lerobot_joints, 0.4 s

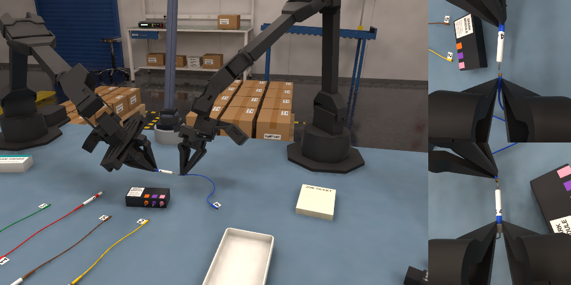R joints 54 37 76 37 59 141, 294 39 851, -29 48 -83, 90 -14 -40, 6. L joints 60 8 120 -19 29 155, 297 123 850, 34 -27 -90, -92 12 -38, 4. Camera 978 302 1224, -91 -15 -40, -16 99 0
{"right_j1.pos": 54.5, "right_j2.pos": 36.6, "right_j3.pos": 75.7, "right_j4.pos": 37.4, "right_j5.pos": 58.7, "right_j6.pos": 141.5, "right_grip.pos": 9, "left_j1.pos": 60.1, "left_j2.pos": 7.6, "left_j3.pos": 120.1, "left_j4.pos": -19.1, "left_j5.pos": 29.2, "left_j6.pos": 154.7, "left_grip.pos": 6}

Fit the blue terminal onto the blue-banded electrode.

{"right_j1.pos": 54.4, "right_j2.pos": 36.6, "right_j3.pos": 75.7, "right_j4.pos": 37.4, "right_j5.pos": 58.7, "right_j6.pos": 141.5, "right_grip.pos": 1, "left_j1.pos": 60.3, "left_j2.pos": 7.6, "left_j3.pos": 119.9, "left_j4.pos": -19.2, "left_j5.pos": 29.5, "left_j6.pos": 155.0, "left_grip.pos": 0}
